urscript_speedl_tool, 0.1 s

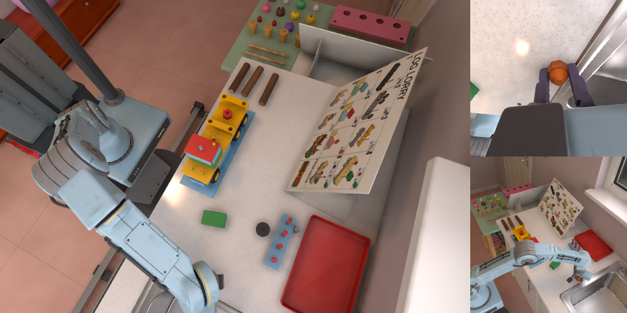R -112 754 -47, 0 100 0, 7 0 -100, 27. Base. Camera 769, -6 92 38, 100 6 0

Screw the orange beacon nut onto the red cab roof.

speedl(in_tool([0.000, -0.008, -0.064, 0.00, 0.00, -0.04]), a=5)
rq_move(255)
set_base([0.000, 0.000, 0.00])
